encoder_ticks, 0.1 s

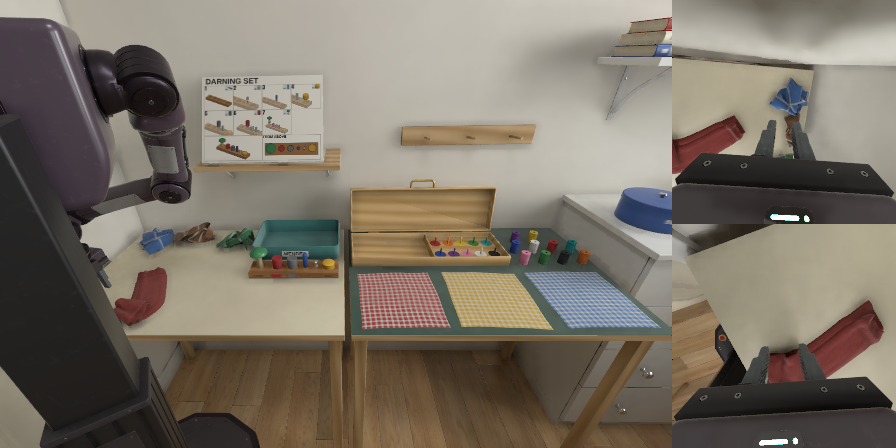R joints 32 2 -75 71 -75 -62 96, 323 55 880, 5 -7 -100, 73 -68 9, 41. L joints 7 -6 -15 99 -20 -78 95, 546 24 1059, 43 -26 -87, 75 -44 50, 22. Torso joints 944. Base. Camera -652 -230 1482, 77 -42 -48, -48 -87 -2
2417,2073,1197,2861,1196,1347,3146,41,2130,1981,1877,3176,1821,1163,3126,22,944,0,0,2048

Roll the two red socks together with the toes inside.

2392,2070,1294,2823,1215,1324,2956,41,2129,1981,1877,3176,1821,1163,3126,22,944,0,0,2048
